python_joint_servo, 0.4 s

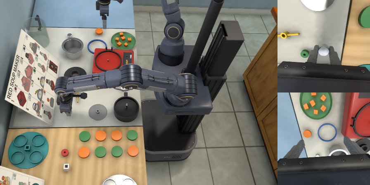R joints 18 19 28 90 -29 78 16, 461 -260 1073, 0 0 -100, 0 100 0, 110. L joints 0 58 -3 52 -18 70 0, 643 240 909, 0 0 -100, 9 100 0, 29. Torso joints 520. Base. Camera 442 945 2168, -11 -54 -83, -99 6 9
right.servo_j([0.317, 0.328, 0.486, 1.565, -0.508, 1.369, 0.277])
right.gripper.move(0.110)
left.servo_j([0.001, 1.011, -0.057, 0.908, -0.320, 1.226, -0.007])
left.gripper.move(0.029)
torso.move(0.520)
base.move(0.000, 0.000, 0.000)

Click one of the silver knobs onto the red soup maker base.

right.servo_j([0.317, 0.329, 0.486, 1.564, -0.508, 1.368, 0.277])
left.servo_j([-0.141, 0.784, -0.068, 1.289, -0.332, 1.127, 0.159])
left.gripper.move(0.000)
